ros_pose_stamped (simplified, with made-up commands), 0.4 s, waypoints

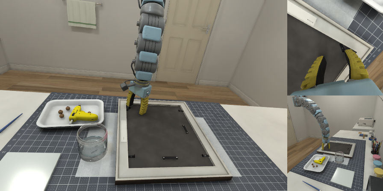R 573 -245 26, -5 -7 -100, -68 -73 8, 56. Base. Camera 1178 -310 436, -87 13 -48, 8 99 12
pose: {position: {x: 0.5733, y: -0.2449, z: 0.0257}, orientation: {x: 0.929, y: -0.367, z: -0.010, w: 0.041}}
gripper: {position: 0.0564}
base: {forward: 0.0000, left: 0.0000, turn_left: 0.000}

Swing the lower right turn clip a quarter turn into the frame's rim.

pose: {position: {x: 0.5721, y: -0.2426, z: 0.0256}, orientation: {x: 0.928, y: -0.371, z: -0.014, w: 0.040}}
gripper: {position: 0.0711}
base: {forward: 0.0000, left: -0.0003, turn_left: 0.000}
